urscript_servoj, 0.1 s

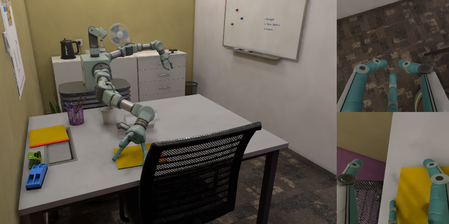R joints 98 102 -112 52 60 -89 -57, 11 -969 48, -57 -68 -46, 29 35 -89, 142, tips 0 -81 147, 71 40 147, -70 40 146. L joints 102 36 -100 42 -97 77 -93, 741 377 110, 48 -14 -87, 17 -95 25, 30, tips 0 23 147, 20 -11 147, -20 -12 147. Torso joints 156. Base. Camera -186 -1958 625, 34 87 -36, 93 -36 0
servoj([1.7129, 1.7794, -1.9622, 0.9050, 1.0405, -1.5620, -0.9994]) # right
rq_move(0) # right
set_thumb([0.000, -0.081, 0.147]) # right
set_index([0.071, 0.040, 0.147]) # right
set_middle([-0.070, 0.040, 0.146]) # right
servoj([1.7730, 0.6306, -1.7479, 0.7382, -1.6984, 1.3443, -1.6302]) # left
rq_move(202) # left
set_thumb([0.000, 0.023, 0.147]) # left
set_index([0.020, -0.011, 0.147]) # left
set_middle([-0.020, -0.012, 0.147]) # left
set_torso([0.156])
set_base([0.000, 0.000, 0.0000])

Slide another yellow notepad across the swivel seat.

servoj([1.7019, 1.7207, -1.9763, 0.9437, 1.0910, -1.6385, -0.9202]) # right
set_thumb([0.000, -0.080, 0.147]) # right
set_index([0.069, 0.044, 0.146]) # right
set_middle([-0.071, 0.044, 0.146]) # right
servoj([1.7726, 0.6282, -1.7481, 0.7347, -1.6982, 1.3451, -1.6316]) # left
rq_move(201) # left
set_index([0.020, -0.012, 0.147]) # left
set_middle([-0.020, -0.011, 0.147]) # left
set_base([0.000, 0.000, 0.0003])
